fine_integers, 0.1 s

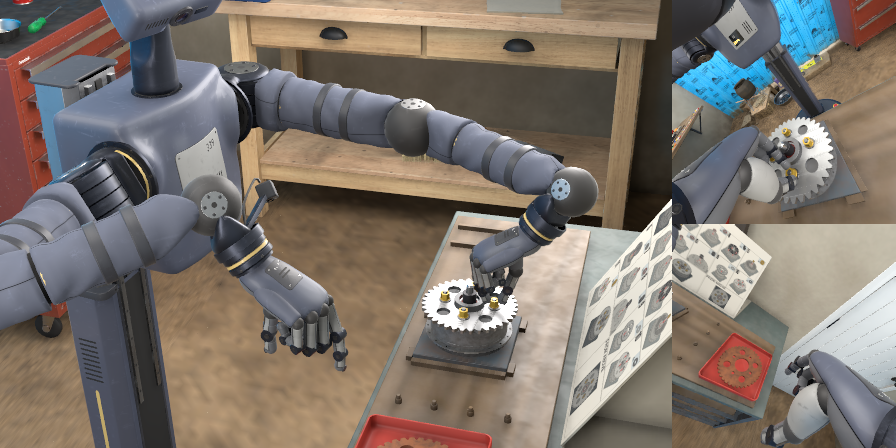R 460 -324 1101, 0 0 -100, 100 0 0, 56, tips 15 -1 125, 15 95 126, 6 44 74, -10 40 65, -22 39 59. L 586 81 971, 0 0 -100, 95 32 0, 3, tips 16 -34 125, 16 -58 125, 7 -45 63, -10 -42 56, -22 -42 51. Base. Camera 939 -1208 1826, -38 79 -48, 91 42 -4
46023,-32389,110148,22213,22188,42,5588,1518,-136,12459,1469,9518,12559,634,4387,7383,-992,3983,6546,-2172,3868,5909,58647,8079,97120,-18343,-25467,53,256,1642,-3377,12494,1599,-5804,12532,665,-4462,6317,-1032,-4203,5637,-2190,-4190,5086,0,0,0

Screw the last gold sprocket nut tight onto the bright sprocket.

45956,-32332,110205,22206,22180,43,5623,1514,-135,12457,1477,9556,12559,636,4360,7313,-994,3986,6560,-2121,3835,5861,58762,8227,97243,-14556,-27836,-110,510,1641,-3141,12490,1603,-6053,12531,662,-4468,6314,-1053,-4223,5626,-2151,-4191,5068,5,-2,-2
